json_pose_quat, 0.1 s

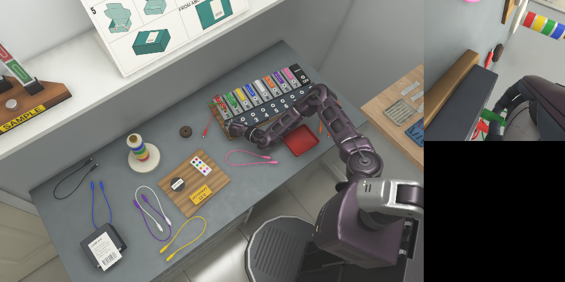R 544 -328 62, 55 -75 -37, 81 59 2, 0, tips 12 31 89, 15 48 92, 6 38 53, -9 36 47, -18 35 43. Base. Camera 335 300 1261, 19 -38 -91, -91 -41 -2
{"arm": {"position": [0.544, -0.328, 0.062], "rotation": [0.503, 0.379, 0.736, -0.249], "gripper": 0.000, "thumb": [0.012, 0.031, 0.089], "index": [0.015, 0.048, 0.092], "middle": [0.006, 0.038, 0.053], "ring": [-0.009, 0.036, 0.047], "little": [-0.018, 0.035, 0.043]}, "base": [0.000, 0.000, 0.000]}

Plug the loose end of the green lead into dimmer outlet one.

{"arm": {"position": [0.542, -0.331, 0.059], "rotation": [0.498, 0.376, 0.739, -0.254], "thumb": [0.015, 0.043, 0.082], "index": [0.019, 0.035, 0.084]}}
